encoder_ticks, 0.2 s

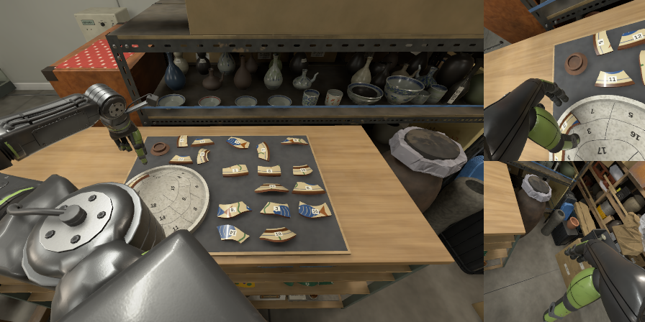R joints 46 94 -5 129 96 -91 39, 331 -353 363, 0 0 -100, 100 0 0, 96, tips 15 -12 123, 21 106 124, 4 106 125, -13 107 122, -28 104 102. L joints 93 124 -98 108 71 -75 64, 181 622 124, -6 -32 -95, -23 -92 32, 59, tips 15 -10 124, 24 -84 125, 6 -84 125, -10 -40 66, -22 -39 59. Torso joints 422. Base. Head 46 46. Camera 75 58 592, 49 50 -72, 71 -70 0
2572,3116,1993,3517,3137,1013,2488,96,15,-12,123,21,106,124,4,106,125,-13,107,122,-28,104,102,3101,3457,932,3279,2853,1190,2776,59,15,-10,124,24,-84,125,6,-84,125,-10,-40,66,-22,-39,59,422,0,0,2048,2566,2570

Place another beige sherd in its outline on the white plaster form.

2572,3116,1994,3517,3137,1013,2489,96,15,-12,123,21,106,124,4,106,125,-13,107,122,-28,104,102,3102,3394,939,3313,2837,1220,2708,59,15,-10,124,24,-84,125,6,-84,125,-10,-40,66,-21,-39,59,422,0,0,2048,2565,2570
